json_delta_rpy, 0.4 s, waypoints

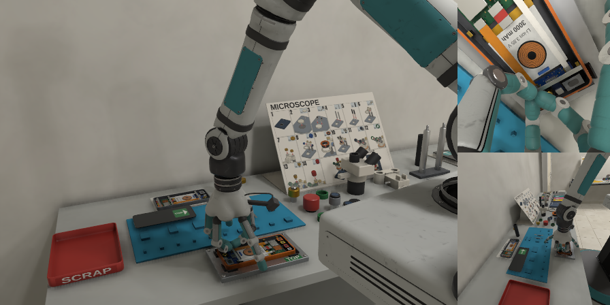R 488 185 26, 0 0 -100, 14 99 0, 1, tips 0 -8 134, 102 -33 138, 6 7 134, -7 7 134, -101 -33 138. Base. Camera -198 530 501, 85 -43 -31, -46 -88 -4

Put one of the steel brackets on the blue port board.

{"arm": {"position": {"x": -0.2, "y": -0.2, "z": -4.6}, "rotation": {"roll": -0.2, "pitch": -0.7, "yaw": 0.9}, "grip": 0.00, "thumb": {"thumb_x": 0.0, "thumb_y": 4.2, "thumb_z": -3.0}, "index": {"index_x": 0.3, "index_y": -0.1, "index_z": -0.1}, "middle": {"middle_x": -3.0, "middle_y": -2.9, "middle_z": -3.3}, "ring": {"ring_x": 4.7, "ring_y": -3.9, "ring_z": -3.8}, "little": {"little_x": -0.7, "little_y": -0.4, "little_z": -0.4}}, "base": {"forward": -0.1, "left": -0.2, "turn_left": 0.0}}
